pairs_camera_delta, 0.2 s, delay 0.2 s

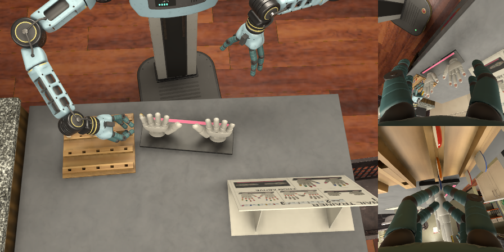R -220 11 1471, 70 8 71, -7 -98 19, 7, tips 18 -11 131, 19 12 131, -19 11 131, -19 -11 131. L 170 -223 1337, -18 52 84, 71 66 -25, 112, tips 18 66 131, 19 -66 131, -19 -66 131, -19 66 131. Base. Camera 1445, 0 -36 -93

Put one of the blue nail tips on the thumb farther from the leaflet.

R: position x=+0 y=+0 z=+0 grip=-7 thumb thumb_x=+0 thumb_y=+6 thumb_z=+0 index index_x=+0 index_y=-5 index_z=+0 middle middle_x=+0 middle_y=-6 middle_z=+0 ring ring_x=+0 ring_y=+6 ring_z=+0 | L: position x=+0 y=+0 z=+0 thumb thumb_x=+0 thumb_y=-1 thumb_z=+0 index index_x=+0 index_y=+0 index_z=+0 middle middle_x=+0 middle_y=+0 middle_z=+0 ring ring_x=+0 ring_y=+0 ring_z=+0 | base forward=+0 left=+0 turn_left=+0.0
